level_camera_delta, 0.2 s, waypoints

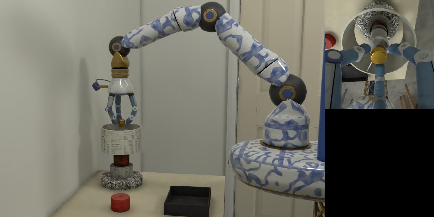R -146 256 1436, 0 100 1, 68 -1 74, 35, tips 0 -26 147, 22 13 147, -22 13 146. Base. Camera 489, 0 15 99, 100 0 0

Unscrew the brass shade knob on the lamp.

R500500499501562500499i500501500m500500500
